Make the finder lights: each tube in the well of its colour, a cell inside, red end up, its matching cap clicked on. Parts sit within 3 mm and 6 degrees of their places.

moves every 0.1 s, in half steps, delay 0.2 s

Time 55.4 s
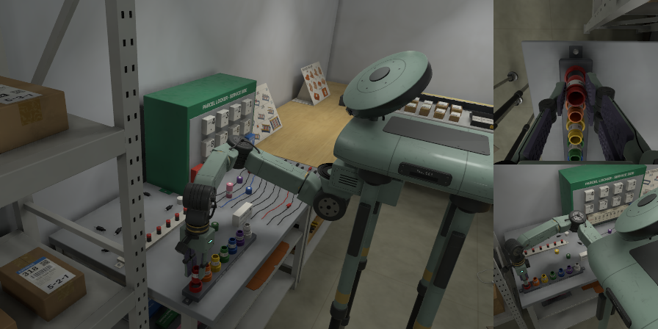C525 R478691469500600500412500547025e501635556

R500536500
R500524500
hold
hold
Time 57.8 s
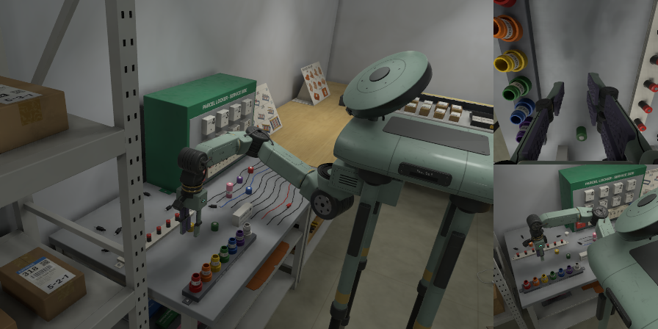C525 R468685516500600499412500547031e519637590

R477506602
R478508600
R475510601
R475512601
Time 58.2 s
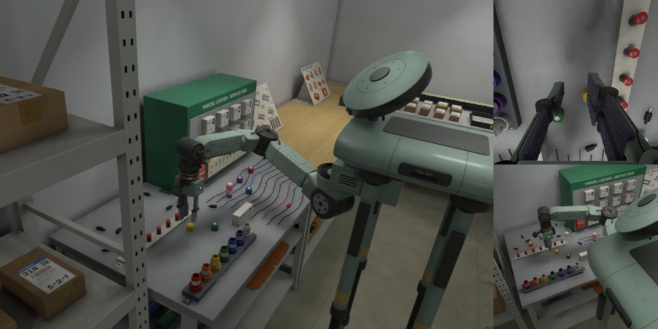C525 R463687538500600499412500547031e528640599

R477516602
R477520602
R480524588
R483528568502500500500
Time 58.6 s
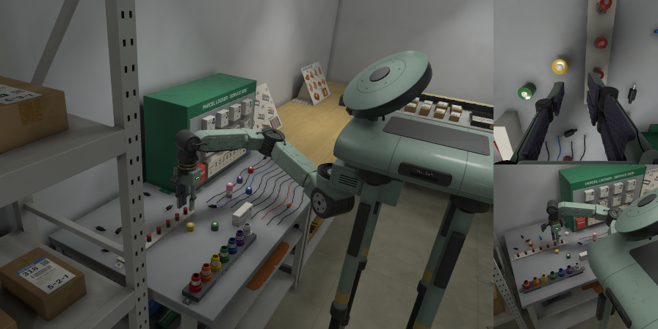C525 R458690559500600499412500547031e535643605

R490524543
R495512517
hold
hold
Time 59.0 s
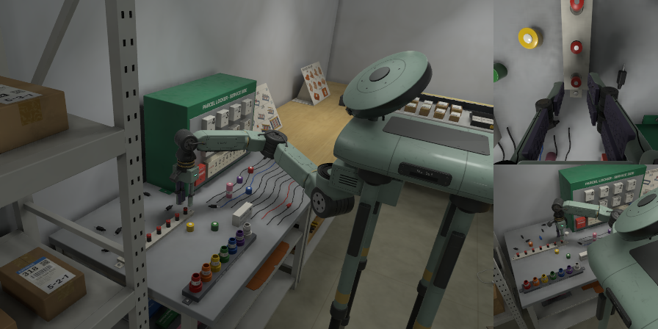C525 R455694569500600500412500547031e537646607

hold
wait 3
R500498500
hold
hold
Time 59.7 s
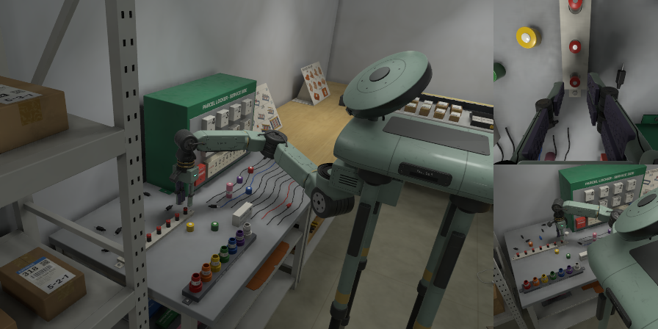C525 R455694569500600500412500547031e537645607

hold
R502514498
R502528498
R502532500
